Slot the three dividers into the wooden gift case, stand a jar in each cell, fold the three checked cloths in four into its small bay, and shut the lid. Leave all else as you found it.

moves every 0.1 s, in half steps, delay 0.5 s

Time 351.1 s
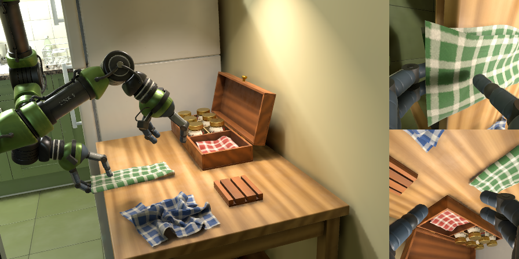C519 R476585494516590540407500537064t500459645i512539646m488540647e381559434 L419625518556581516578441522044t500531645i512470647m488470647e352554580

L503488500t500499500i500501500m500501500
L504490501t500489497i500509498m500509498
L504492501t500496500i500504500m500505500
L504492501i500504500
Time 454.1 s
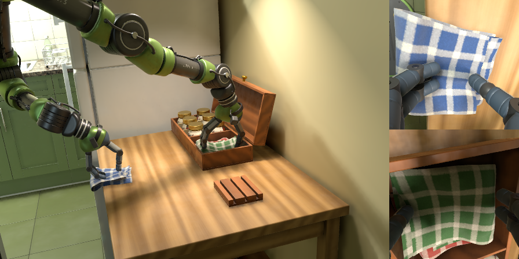C519 R513615549473596503406474477101t500441646i512559647m488559647e453516493 L425621526528596508592471527035t500526646i512475647m488475647e334551575

hold
hold
hold
hold
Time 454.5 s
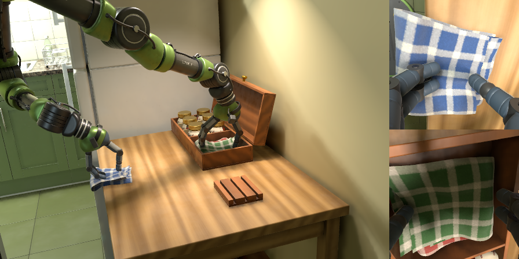C519 R512614551473596503406474477101t500441646i512559647m488559647e454513496 L425621526528596508592471527035t500526646i512475647m488475647e334551575

hold
R500492497503500500500e486536483
R499486496507500499500e468572464
R499480493510502498500e458586454
R496474493513502498500
R497472494516502498500
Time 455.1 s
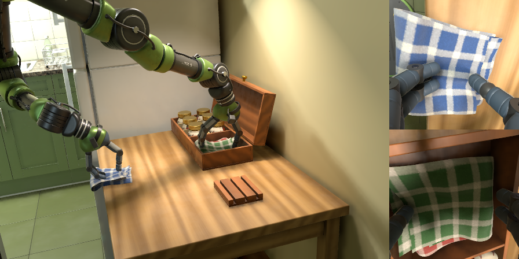C519 R512614551473596502406474477101t500440646i512559647m488559647e454514496 L425621526528596508592471527035t500526646i512475647m488475647e334551575

R497474497518504498500
R499482507525506500500 Lm500500499
R497488517531506500500
R497494525535508501500
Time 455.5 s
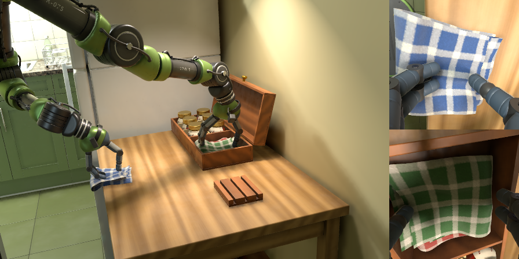C519 R512613551474596506406476477101t500440646i512559647m488559647e450522491 L425621526528596508592471527035t500526646i512475647m488475647e334551575

R496496527538508501500 Lm500500501
R496500527537508502500 Lm500500501
R496502524535506501500
R497510517524504501500
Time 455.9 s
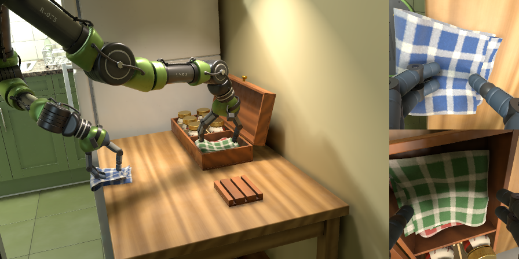C519 R512609552475595517405479477101t500440646i512559647m488559647e445532485 L425621526528596508592471527035t500526646i512475646m488475646e334551575

R499516510
R499522504 Li500499501
R499524501
R499524501
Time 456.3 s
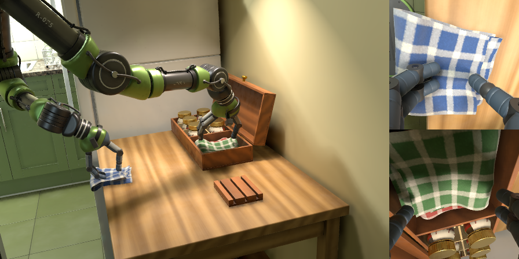C519 R512608557475589537404483477101t500440646i512559647m488559647e442536480 L425621526528596508592471527035t500526646i512475646m488475646e334551575

R499524501
R497522503
R496518504
R493510504
